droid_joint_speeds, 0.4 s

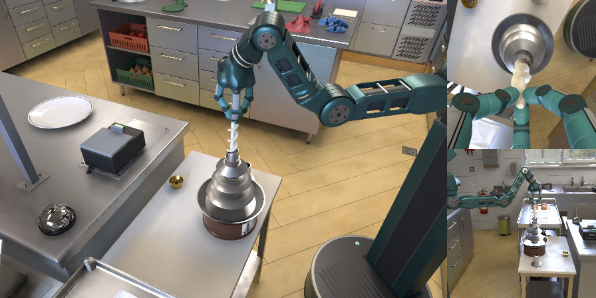R joints 13 77 67 -23 -108 -158, 639 -170 419, 1 0 -100, -66 75 -1, 5, tips 0 -12 151, 9 5 152, -9 5 152. Torso joints 630. Base. Camera 919 497 881, -28 -73 -62, -94 34 2

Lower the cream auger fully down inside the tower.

[0.00, -0.38, 0.22, 0.02, 0.15, 0.06, 0.93, 0.000, 0.000, 0.000, 0.000, 0.000, 0.000, 0.000, 0.000, 0.000, 0.000, 0.000, 0.000, 0.000]
